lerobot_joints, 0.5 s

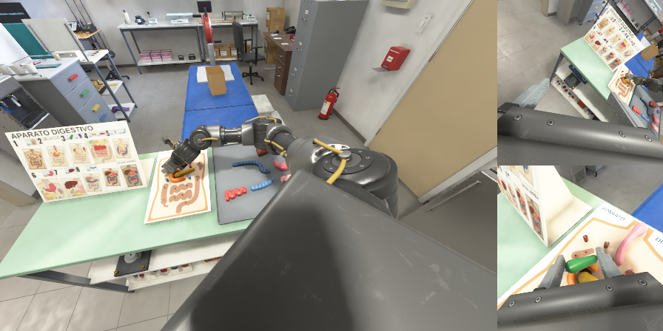R joints 59 37 -70 88 -38 -37 -88, 699 -210 919, 68 22 -70, 30 -95 -1, 58. L joints 62 115 -43 143 -42 8 -44, 375 432 1214, 72 -30 -63, -13 -95 29, 110. Torso joints 795. Base. Head -50 49. Camera 100 -60 1489, 42 -51 -75, -77 -64 0
{"right_j1.pos": 59.2, "right_j2.pos": 36.7, "right_j3.pos": -70.3, "right_j4.pos": 87.7, "right_j5.pos": -37.5, "right_j6.pos": -36.9, "right_j7.pos": -88.3, "right_grip.pos": 52, "left_j1.pos": 61.5, "left_j2.pos": 115.2, "left_j3.pos": -43.2, "left_j4.pos": 143.1, "left_j5.pos": -42.5, "left_j6.pos": 7.6, "left_j7.pos": -43.7, "left_grip.pos": 100, "t1.pos": 795.2, "forward.pos": 0.0, "left.pos": 0.0, "turn_left.pos": 0.0, "pan.pos": -50.1, "tilt.pos": 48.6}

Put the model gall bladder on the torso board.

{"right_j1.pos": 59.8, "right_j2.pos": 31.4, "right_j3.pos": -71.7, "right_j4.pos": 77.5, "right_j5.pos": -33.5, "right_j6.pos": -34.9, "right_j7.pos": -92.3, "right_grip.pos": 43, "left_j1.pos": 61.6, "left_j2.pos": 115.2, "left_j3.pos": -43.4, "left_j4.pos": 142.9, "left_j5.pos": -42.4, "left_j6.pos": 7.6, "left_j7.pos": -43.9, "left_grip.pos": 100, "t1.pos": 795.2, "forward.pos": 0.0, "left.pos": 0.0, "turn_left.pos": 0.0, "pan.pos": -50.1, "tilt.pos": 48.6}
